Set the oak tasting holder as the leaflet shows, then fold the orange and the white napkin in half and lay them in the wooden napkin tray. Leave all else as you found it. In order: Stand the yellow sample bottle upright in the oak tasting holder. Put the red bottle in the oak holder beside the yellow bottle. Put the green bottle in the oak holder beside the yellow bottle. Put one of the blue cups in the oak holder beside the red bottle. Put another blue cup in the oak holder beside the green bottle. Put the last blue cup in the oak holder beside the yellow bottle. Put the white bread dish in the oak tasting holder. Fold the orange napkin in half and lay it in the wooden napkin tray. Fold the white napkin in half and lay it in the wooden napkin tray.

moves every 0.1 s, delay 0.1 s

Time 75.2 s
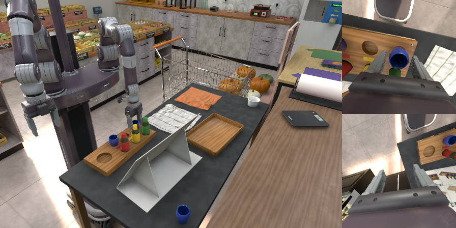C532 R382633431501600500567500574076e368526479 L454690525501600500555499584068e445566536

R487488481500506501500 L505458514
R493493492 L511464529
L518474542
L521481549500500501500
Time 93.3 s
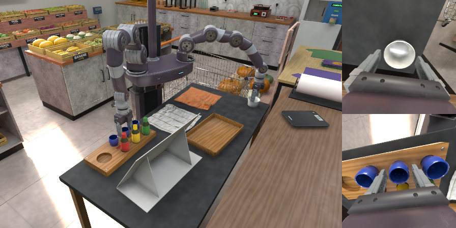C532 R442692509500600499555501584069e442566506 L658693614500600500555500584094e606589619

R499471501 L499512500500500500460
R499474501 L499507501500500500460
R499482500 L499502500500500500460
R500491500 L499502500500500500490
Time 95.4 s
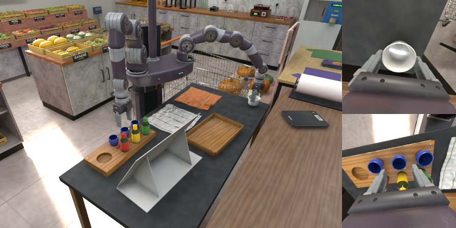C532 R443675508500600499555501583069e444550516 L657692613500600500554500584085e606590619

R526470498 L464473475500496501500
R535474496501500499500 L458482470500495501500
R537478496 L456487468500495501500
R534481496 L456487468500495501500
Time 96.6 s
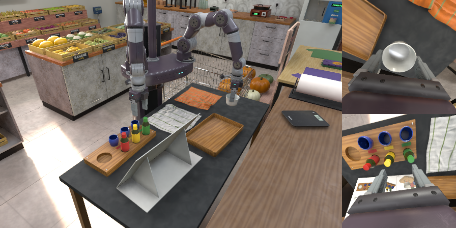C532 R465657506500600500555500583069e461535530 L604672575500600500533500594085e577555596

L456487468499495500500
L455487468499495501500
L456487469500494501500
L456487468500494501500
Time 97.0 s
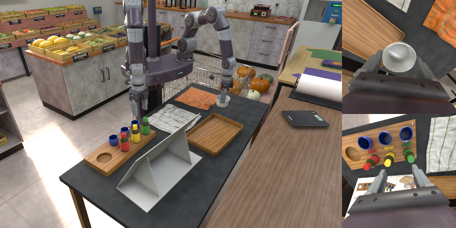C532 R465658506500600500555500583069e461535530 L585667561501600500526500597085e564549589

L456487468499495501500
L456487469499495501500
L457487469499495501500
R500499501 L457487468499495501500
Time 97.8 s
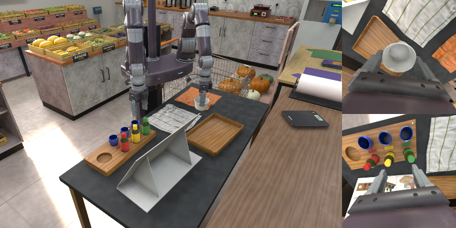C532 R465658505500600500555500584069e461535530 L547656534501600500510500600085e541546578

L470490478499497501500
L479493486499497501500
L490496493
L497498498
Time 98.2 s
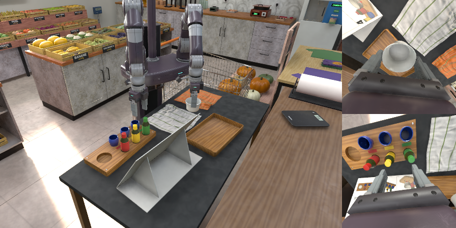C532 R465658505500600500555500583069e461535530 L536653525500600499505501600085e533546575

hold
L500499502
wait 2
R500499502 L501499502
hold
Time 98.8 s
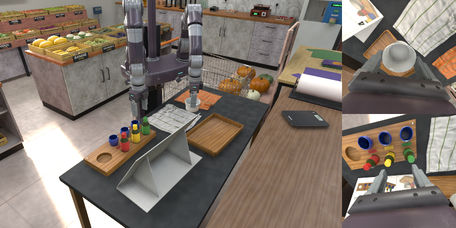C532 R465658505500600500555500583069e461535530 L535653525500600499505501600085e533547575

L501499502
hold
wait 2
B502494494
B504485485
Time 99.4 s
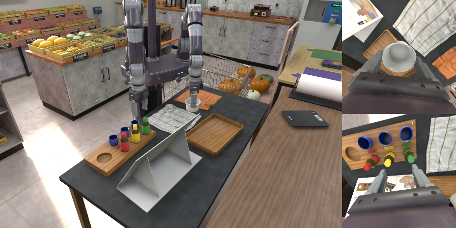C532 R465658506500600500555500583069e461535530 L536653525500600499505501600085e533547575

B506474474
B509463464
R496501498 B511453455
B512447448
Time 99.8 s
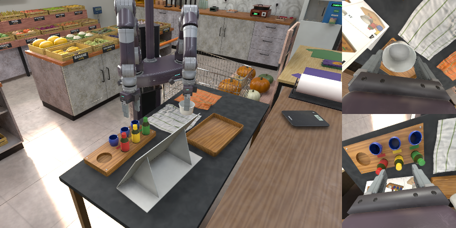C532 R452657500500600500561500579069e449535524 L524653514500600499512501599085e524547563

B513441442
B513438438
B513436436
B513436437
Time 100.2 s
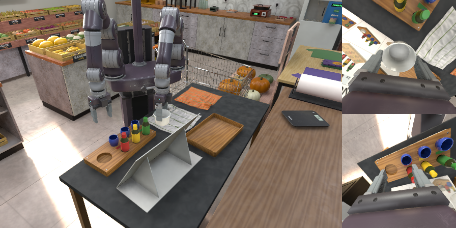C532 R416657487500600500573500568069e418535512 L489653489500600499529501596085e498546538

B513438439
B513443443
B512449449
B510457457
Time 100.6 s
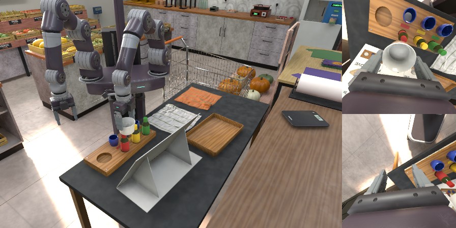C532 R375658482501600500585500553069e383535506 L448653470500600499546501589085e466546517

B508466466
B505476477
B503487488
hold
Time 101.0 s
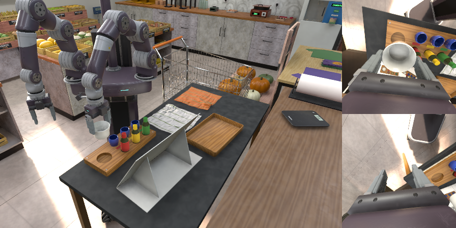C532 R352658482501600500590500544069e362534506 L423653463500600499555501584085e447546507

hold
hold
hold
hold
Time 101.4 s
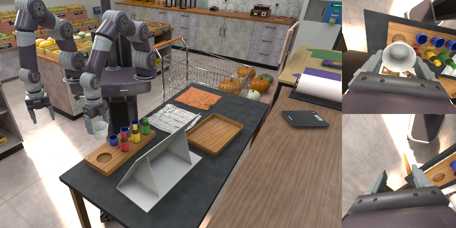C532 R352657482500600500590500543069e361535505 L423653463499600499555501583085e445546506

hold
hold
hold
hold
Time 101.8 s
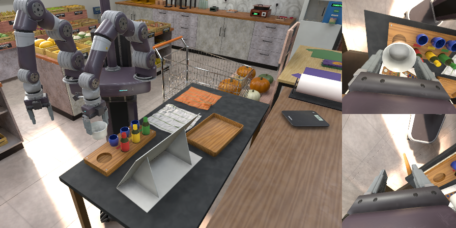C532 R351658482500600500590500543069e361535505 L422653463500600499556501583085e445547506

L502509501
L502520501
L502530500
L502536500
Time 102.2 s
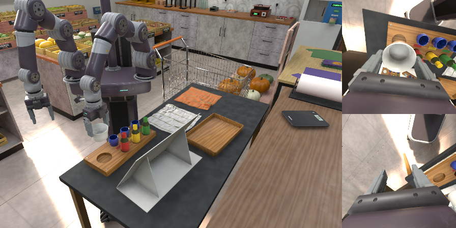C532 R351658482500600500590500543069e361535505 L422658463500600499555501583085e444549504

L502536501
L502534502
L502531502
L501528502
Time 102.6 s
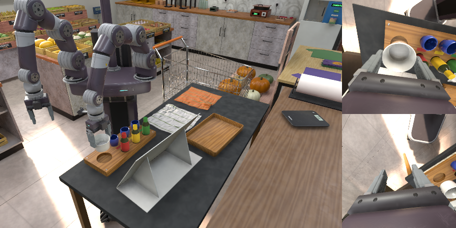C532 R351658482500600500590500543069e361535505 L423673462500600499555501583085e441559498

L501524501
L501519501
L501510501
hold
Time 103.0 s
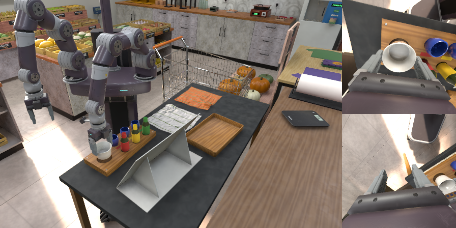C532 R351658482500600500590500543069e361535505 L423685462500600499556501583085e439567494

hold
L500498501500499500500
hold
L501500500
hold
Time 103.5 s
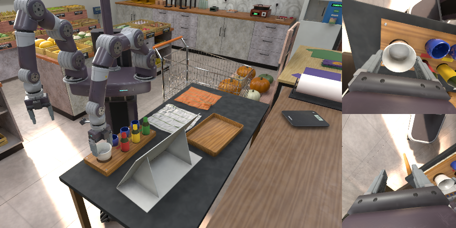C532 R351658482500600500590500543069e361535505 L423685462500600499555501584085e439568494

L501503500
L501507501
L501510501
L501511501
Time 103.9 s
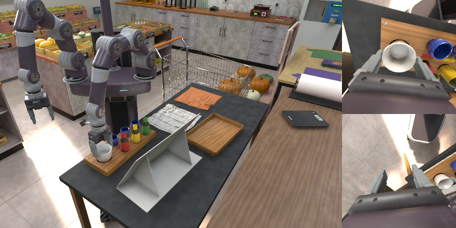C532 R351658482500600500590500543069e361535505 L423688462500600499555501584085e439570493

L501510501
L501509501
L501507501
hold
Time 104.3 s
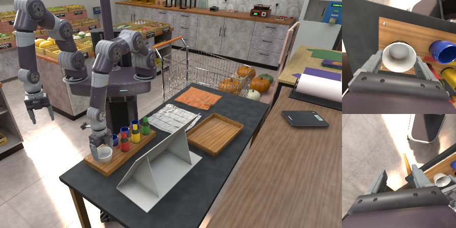C532 R351658482500600500590500543069e361535505 L423692462500600499555501584085e438574492

hold
L500501501500501500500
hold
hold
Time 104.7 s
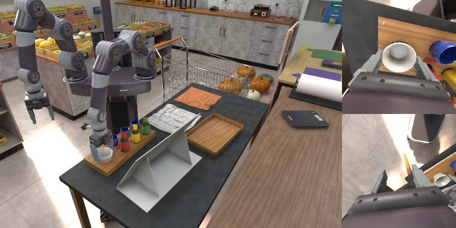C532 R351658482500600500590500543069e361535505 L423693462499600499555501583085e438574492

hold
L501500501501500500510
hold
L501499501500500500500
hold
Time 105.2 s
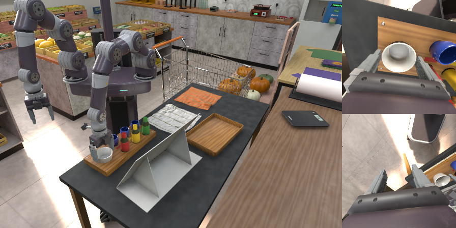C532 R351658482500600500590500543069e361535505 L423693462500600500555501583094e438574491

hold
hold
L500497501
L500489501
